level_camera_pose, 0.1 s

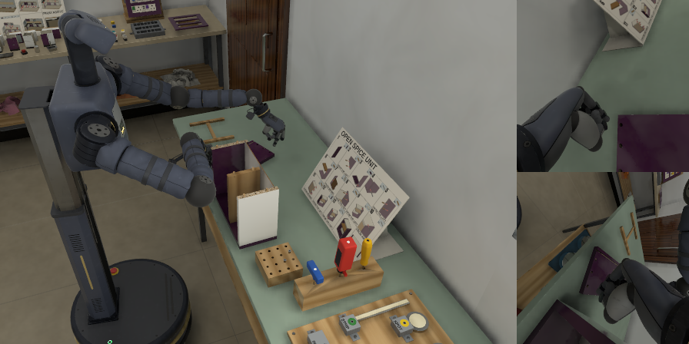R -166 1145 1434, 55 83 -3, -29 23 93, 0, tips 21 44 80, 18 46 124, 6 43 74, -10 40 66, -22 38 60. L 77 1172 1655, -3 100 -2, -95 -2 30, 0, tips 21 -44 80, 18 -48 125, 6 -43 74, -10 -40 66, -23 -39 60. Base. Camera 2086, 0 63 78, 100 -1 0
R459786609555583497471523593000t500500500i500500500m500500500r500500500l500500500 L519793664497600498405498530000t500500500i500500500m500500500r500500500l500500500 B500500500

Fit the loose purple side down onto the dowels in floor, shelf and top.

R461794607560580500472520594000t500501500i500501501l501500501 L520795664497600498404498529000i500499500r500501501
